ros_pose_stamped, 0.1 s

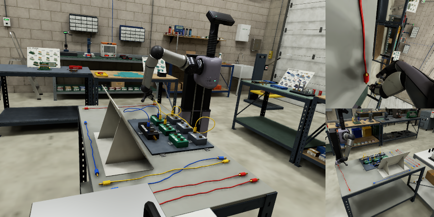R -116 -364 39, -17 73 -67, -97 -23 0, 12, tips 13 22 104, 13 56 105, 5 36 62, -8 33 56. Base. Camera 1590 -775 503, -92 27 -29, 25 96 8
pose: {position: {x: -0.1159, y: -0.3642, z: 0.0392}, orientation: {x: -0.715, y: 0.567, z: 0.319, w: 0.255}}
gripper: {position: 0.0117}
thumb: {thumb_x: 0.0130, thumb_y: 0.0220, thumb_z: 0.1039}
index: {index_x: 0.0131, index_y: 0.0564, index_z: 0.1050}
middle: {middle_x: 0.0053, middle_y: 0.0364, middle_z: 0.0625}
ring: {ring_x: -0.0082, ring_y: 0.0335, ring_z: 0.0557}
base: {forward: 0.0000, left: 0.0000, turn_left: 0.000}

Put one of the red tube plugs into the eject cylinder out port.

pose: {position: {x: -0.1158, y: -0.3631, z: 0.0144}, orientation: {x: -0.716, y: 0.567, z: 0.318, w: 0.255}}
gripper: {position: 0.0120}
thumb: {thumb_x: 0.0131, thumb_y: 0.0218, thumb_z: 0.1039}
index: {index_x: 0.0131, index_y: 0.0563, index_z: 0.1050}
middle: {middle_x: 0.0053, middle_y: 0.0364, middle_z: 0.0626}
ring: {ring_x: -0.0082, ring_y: 0.0335, ring_z: 0.0558}
